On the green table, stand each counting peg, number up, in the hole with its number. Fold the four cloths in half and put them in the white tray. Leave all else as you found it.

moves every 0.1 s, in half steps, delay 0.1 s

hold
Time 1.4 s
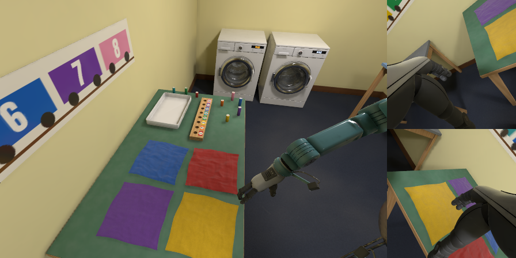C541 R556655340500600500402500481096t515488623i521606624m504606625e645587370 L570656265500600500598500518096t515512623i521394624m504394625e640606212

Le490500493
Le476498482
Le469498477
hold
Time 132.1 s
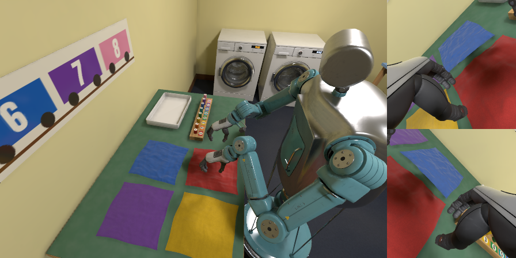C541 R532676434500600501402500520050t515514625i521579626m504579625e597661479 L522676385500600500598500480050t515486624i521421625m504421625e566664320

hold
R500506500 L500506500
R501512497 L501512497
R500524496 L500524496
R500534496 L499534494
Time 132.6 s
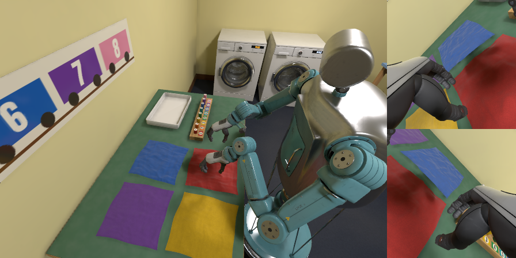C541 R532677434500600501402500520050t515514625i521579626m504579625e598661479 L522677385500600500598500480050t515486624i521421625m504421625e567664320

R499542494 L500542493
R500546493 L500546493
R499550491 L499550491
R499548494 L499550491
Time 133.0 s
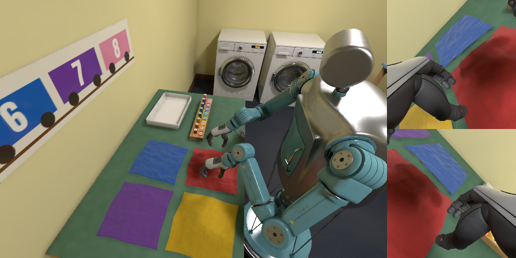C541 R532685432500600501402500520050t515514625i521579626m504579625e602664478 L522685384500600500598500480050t515486624i521421625m504421625e571666316

R500544493 L500544493
R500538493498500501500 L500538496
R500528496 L500526496
R499516498 L501516497
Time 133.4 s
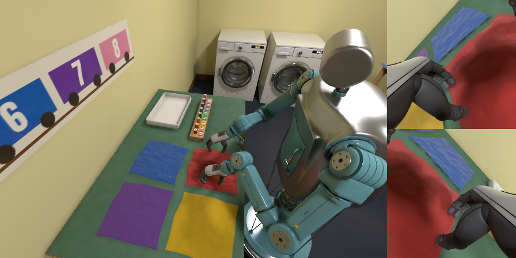C541 R532695431500600500402500520050t515514625i521579626m504579625e605666477 L521695382500600500598500480050t515486624i521421625m504421625e575667313

L499506498
R500502500 L500502500
hold
hold
hold
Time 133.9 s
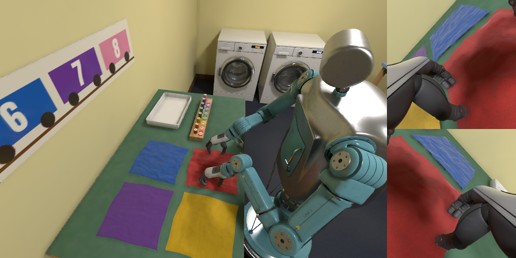C541 R531697431500600500402500520050t515514625i521579626m504579625e606666477 L521697382500600500598500480050t515486624i521421625m504421625e576668312

R500502500 L500502500
R500506500 L500506500
R500508500 L500508500
R500506500 L500506500
R500506500 L500506500
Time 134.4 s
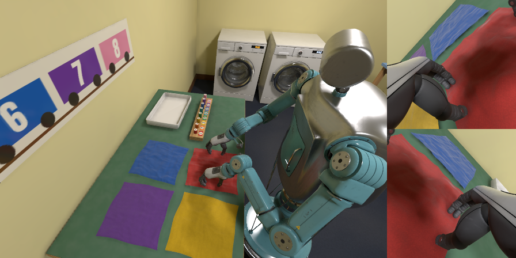C541 R531698431500600500402500520050t515514625i521579626m504579625e606666477 L521698382500600500598500480050t515486624i521421625m504421625e576668312

R500506500 L500506500
R500506500 L500506500
R500508500 L500508500
Ri501500499 L500508500
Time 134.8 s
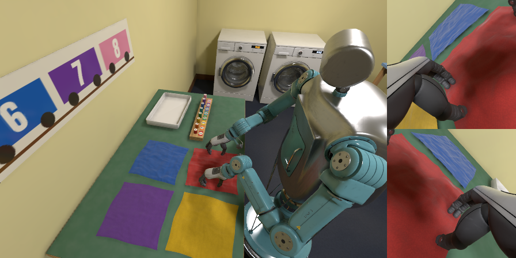C541 R531699431500600500402500520050t515514625i521579626m504579625e607666477 L521699382500600500598500480050t515486624i521421625m504421625e577668312

Rt500502500i501498500m500498501 Lt500498500i500502500m500502500
Rt500506499i500497499m500499500 Lt500494500i500504500
Rt501511499i500494500m500498500 Lt501488499i500507500m500503500
R502506499t501516498i500492499m500496499 Lt501483498i500510499m500505500
Rt501517497i500492499m500495499 L500506500t501481497i500512498m500506499
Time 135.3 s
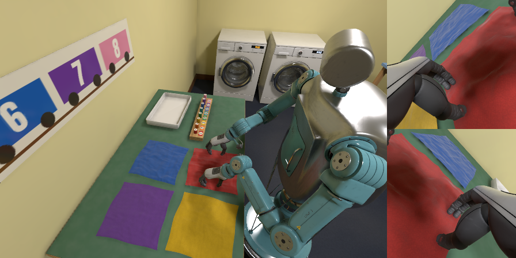C541 R531699431500600500402500520041t515520624i521573625m504579625e607667476 L521699382499600500598501480039t515478624i521423626m504424625e577668312

Rt501517497i499491498m500492499 L502506499t501485497i500514498m500507499
Rt501511498 Lt499508501i500500501m500502500
R503506501t500504500i500497500m500493500 L503506498m500501501
R500500500500500500500 L500500500500500500500i500493501
